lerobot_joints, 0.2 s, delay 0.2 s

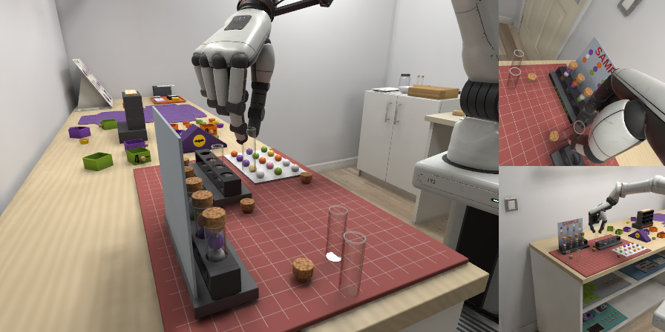R joints 20 25 78 15 64 -77, 730 -120 157, 0 0 -100, 89 45 0, 8, tips 22 45 176, 22 84 178, 9 64 89, -14 60 80, -31 60 72. Torso joints 427. Camera 1007 302 277, -52 -78 -35, -83 56 -2
{"j1.pos": 19.6, "j2.pos": 25.1, "j3.pos": 77.7, "j4.pos": 14.9, "j5.pos": 64.0, "j6.pos": -77.4, "grip.pos": 6, "thumb_x.pos": 21.6, "thumb_y.pos": 44.6, "thumb_z.pos": 176.3, "index_x.pos": 22.5, "index_y.pos": 84.2, "index_z.pos": 177.7, "middle_x.pos": 9.2, "middle_y.pos": 63.8, "middle_z.pos": 89.4, "ring_x.pos": -14.0, "ring_y.pos": 59.7, "ring_z.pos": 79.9, "little_x.pos": -31.2, "little_y.pos": 59.8, "little_z.pos": 72.2, "t1.pos": 427.4}

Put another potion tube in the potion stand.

{"j1.pos": 23.9, "j2.pos": 31.2, "j3.pos": 69.0, "j4.pos": 12.5, "j5.pos": 69.6, "j6.pos": -81.0, "grip.pos": 0, "thumb_x.pos": 22.5, "thumb_y.pos": 56.9, "thumb_z.pos": 172.9, "index_x.pos": 24.2, "index_y.pos": 72.6, "index_z.pos": 174.1, "middle_x.pos": 9.1, "middle_y.pos": 63.6, "middle_z.pos": 89.5, "ring_x.pos": -15.0, "ring_y.pos": 61.6, "ring_z.pos": 78.9, "little_x.pos": -30.7, "little_y.pos": 59.8, "little_z.pos": 72.0, "t1.pos": 427.4}
